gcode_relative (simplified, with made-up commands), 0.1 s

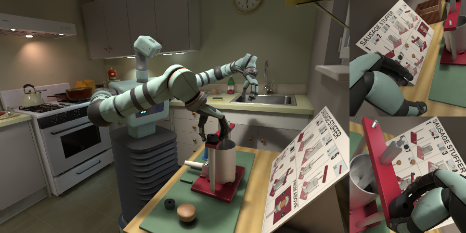R 635 -122 220, -1 -1 -100, 57 82 -1, 39, tips 13 13 104, 18 65 105, 3 65 105. L 509 301 262, -15 -31 -94, -91 42 0, 39, tips 13 -13 104, 18 -65 106, 4 -65 105. Base. Camera 976 -551 448, -74 61 -28, 65 76 -6

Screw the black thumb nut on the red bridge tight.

T1 G91 G1 X0.0 Y0.0 Z0.0 A0.0 B0.2 C10.3 S30.6
T1 M100 (thumb) -0.1 2.5 0.0
T1 M100 (index) 0.0 -2.6 0.0
T1 M100 (middle) 0.0 -2.0 0.0
T2 G91 G1 X0.0 Y0.0 Z0.0 A0.0 B0.0 C0.0 S39.9
